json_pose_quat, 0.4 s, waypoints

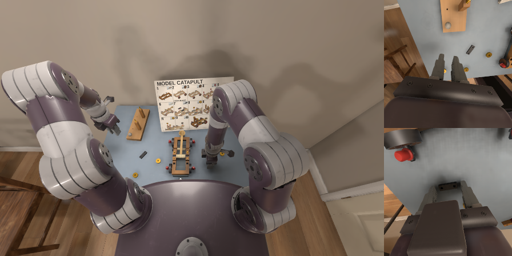R 306 -91 23, 0 0 -100, 100 -1 0, 61. L 398 372 171, 0 -1 -100, -33 -94 1, 21. Base. Head 0 57. Camera 12 2 806, 54 0 -84, 0 -100 0
{"right": {"position": [0.306, -0.091, 0.023], "rotation": [0.001, -0.711, -0.704, 0.002], "gripper": 0.061}, "left": {"position": [0.398, 0.372, 0.171], "rotation": [0.004, 0.986, -0.167, 0.001], "gripper": 0.021}, "base": [0.000, 0.000, 0.000], "head": [0.000, 1.001]}

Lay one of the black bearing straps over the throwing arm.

{"right": {"position": [0.305, -0.092, 0.013], "rotation": [0.002, -0.711, -0.703, -0.001]}, "left": {"rotation": [0.004, 0.986, -0.167, 0.002]}}
